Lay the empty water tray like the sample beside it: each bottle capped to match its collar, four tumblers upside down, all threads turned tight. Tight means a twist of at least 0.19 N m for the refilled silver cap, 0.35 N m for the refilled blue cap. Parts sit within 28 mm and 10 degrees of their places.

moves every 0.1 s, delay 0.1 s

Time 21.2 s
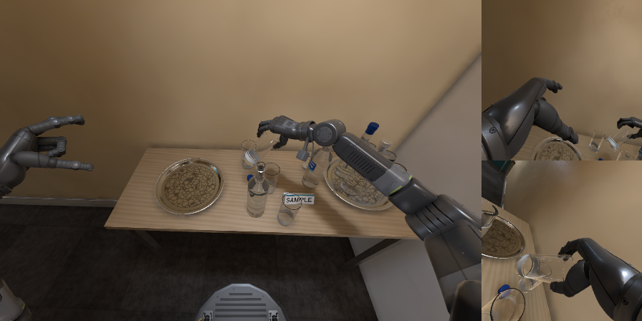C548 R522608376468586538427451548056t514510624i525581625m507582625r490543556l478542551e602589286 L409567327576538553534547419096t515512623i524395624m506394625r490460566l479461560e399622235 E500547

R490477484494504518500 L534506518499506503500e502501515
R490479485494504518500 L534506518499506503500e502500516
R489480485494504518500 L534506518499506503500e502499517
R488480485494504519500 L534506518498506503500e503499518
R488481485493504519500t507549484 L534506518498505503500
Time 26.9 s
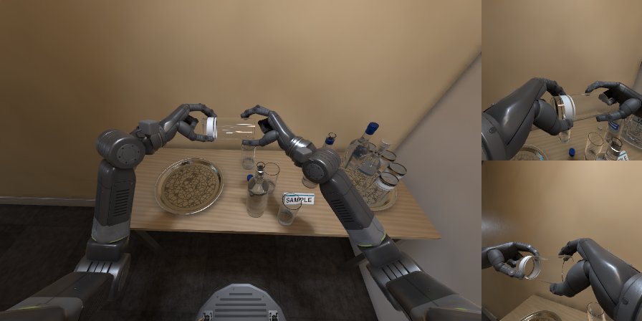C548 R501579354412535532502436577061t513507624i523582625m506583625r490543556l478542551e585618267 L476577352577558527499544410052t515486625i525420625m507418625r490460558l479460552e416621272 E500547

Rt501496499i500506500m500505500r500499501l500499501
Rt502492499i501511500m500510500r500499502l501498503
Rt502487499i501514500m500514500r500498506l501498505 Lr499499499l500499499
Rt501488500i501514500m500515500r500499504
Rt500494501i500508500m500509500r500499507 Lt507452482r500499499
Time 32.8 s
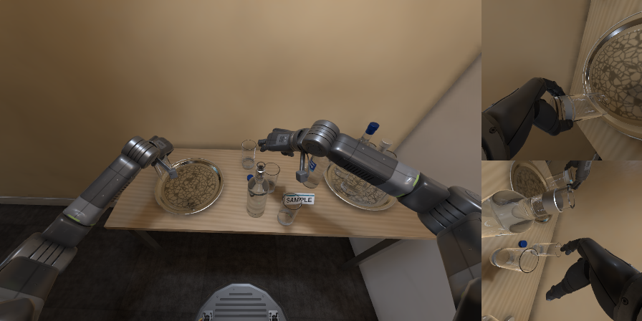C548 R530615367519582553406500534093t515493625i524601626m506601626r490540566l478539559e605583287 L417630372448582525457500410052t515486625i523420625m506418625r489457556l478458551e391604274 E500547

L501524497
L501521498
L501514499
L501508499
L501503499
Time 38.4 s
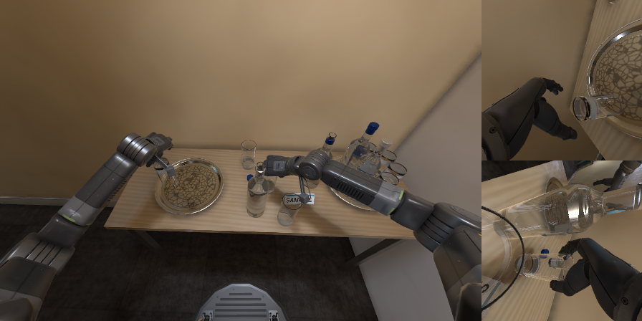C548 R528641363506583556401500510056t516513625i524584626m507585625r490540560l479540554e604591282 L418624371451583527456503410090t515506624i524401625m507401625r490460566l478461560e390603274 E500547

R496468498498500509500 L512477493503502484500
R493466497498500514500 L513476493503502483500
R491468497497501516500r500501499l500501499 L513476493503503484500
R490469497496501518500 L513475492503503484500
R490470497496501519500 L513476493503503484500
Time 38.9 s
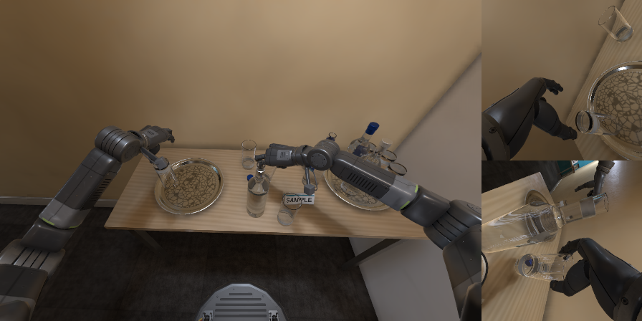C548 R524626362490584553402482511056t516513625i524584626m507584625r490541557l478541552e607587282 L426613368477591533455520413090t515506624i524401625m507401625r490460566l478461560e387602271 E500547

R490470496496501519500r499501499 L513477493503502484500
R489470496496500519500 L513477493503502484500
R489471497496500519500 L513476493503503483500
R490472497496501519500 L512478493503503483500
R490471497496501519500 L512479494503502484500
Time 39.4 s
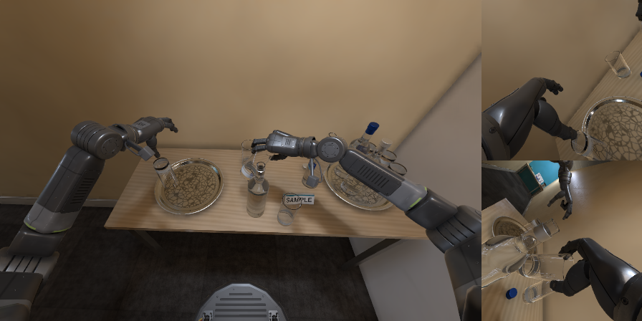C548 R517611361462580547415450515056t516513625i524584626m507584625r490542556l478542551e608589279 L434600365507592539460538417090t515506624i524401625m507401625r490460566l478461560e386603268 E500547

R489472496496501519500e495511496 L513480495503502484500
R489474497496501519500t505548484m499473493r500501500e492514496 L513482495503503484500
R489477499496501519500e488519496 L513485496503503483500
R489479500497501519500e484522496 L513485496503502484500
R489480500497501520500e481524495 L513485497503502484500
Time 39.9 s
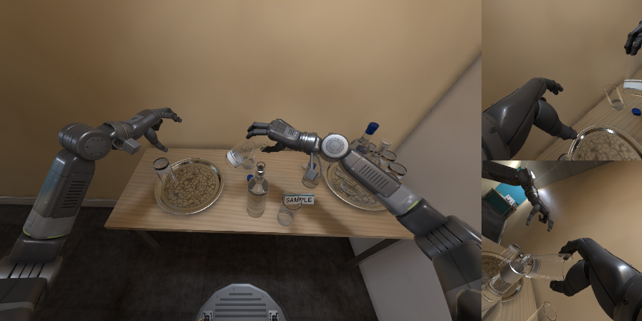C548 R510597360437565543437425521056t515512625i524584626m507584625r490543556l478542551e604596277 L442590363536583542470553421090t515506624i524401625m507401625r490460566l478461560e388607266 E500547

R489480500496501520500 L514485497504503484500
R489481500496501519500 L514486497504503483500
R488480500496500519500 L513486497503503483500
R488480500496500519500 L514486496503503484500
R488481500496501519500 L514486496503502484500
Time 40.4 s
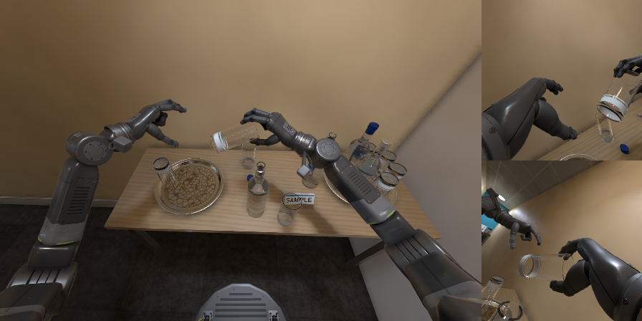C548 R504586361418542540467410527056t515512625i524584626m507584625r490543556l478542551e593609275 L450582362561566544484564425090t515506624i524401625m507401625r490460566l478461560e394613264 E500547

R489482499496501519500 L514486497503502484500
R489482499497501517500 L513488497503502486500
R492486499498501513500 L510491498502502490500
R495491499498501509500 L507493498502501493500
R498495499
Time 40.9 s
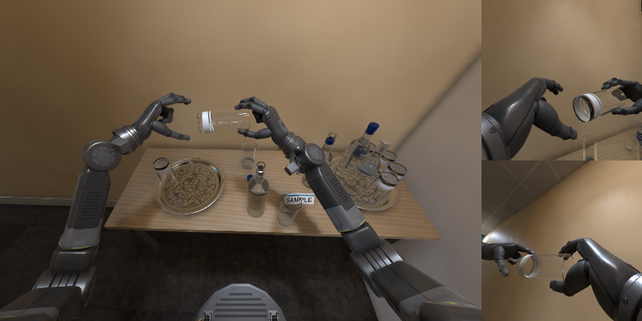C548 R497576361410518539496406533056t515512625i524584626m507584625r490543556l478542551e577619273 L457576361578546544499570428090t515506624i524401625m507401625r490460566l478461560e402618263 E500547

R500497499500500502500
hold
Rt506548483
L502498498t500496500i500502500m500502500
L508497494500497500500t500494500i500505500m500505500
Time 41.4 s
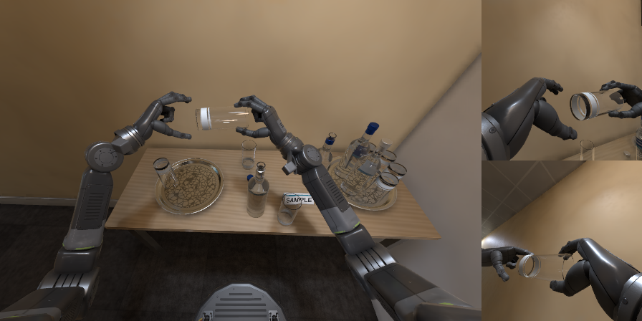C548 R497575361409515540500406534056t515512625i524584626m507584625r490543556l478542551e575620272 L458575361579543544501570429090t515506624i524401625m507401625r490460566l478461560e403619263 E500547

L516495491500494501500
L524495492500494501500t500497500i500504500m500505500
L528496495500495501500t500495501m500502500
L525498498500497501500t500487501i500505501m500506500r500499498l501500498
L518499500t499500500i500501500m500501500r501500500l501500500
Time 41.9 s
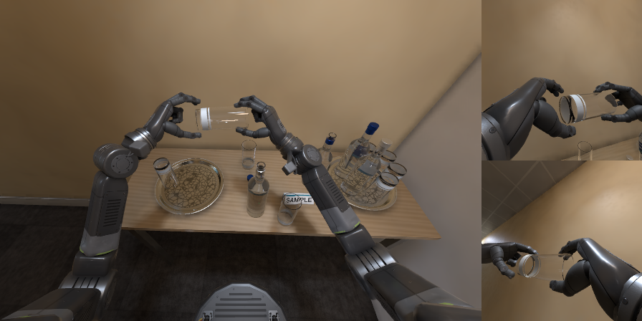C548 R497575361409515539500406534056t516512625i524584626m507584625r490543556l478542551e575620273 L467573358575544550506570429077t515499624i523407626m507407625r490460566l478461560e413623264 E500547

L509499500t500504500r500500501
Lt500507499l500500501
hold
hold
L500499499t500498500i500502500m500503500
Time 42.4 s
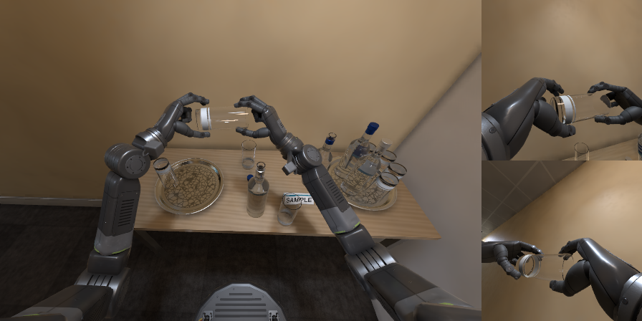C548 R497575361409515539500406534056t516512625i524584626m507584625r490543556l478542551e575620272 L471573359574544551507570429076t515499624i524408626m507408625r490460566l479461560e417624265 E500547

Lt500494500i500504500m500505500
Li500504500
Lt500495500i500504500m500505500
Lt500495500i500504500m500505500
Lt500495500i500504500m500505500
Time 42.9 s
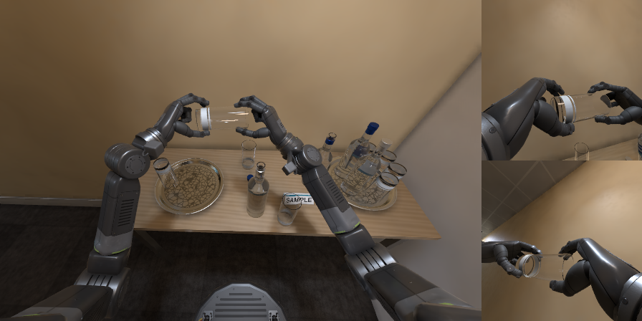C548 R497575361409515539500406534056t516512625i524584626m507584625r490543556l478542551e575620272 L471573359574544551506570429066t515494624i523412626m506413625r490460566l479461560e417624265 E500547

Lt500495500i500504500m500505500
Lt500501500i500504500m500505500
Li500504500m500500499
Li500505500m500499500
Li500505500m500499500
Lt500498500i500500499m500501500
Lt501479498i499508499m500510498r500500498l500500498
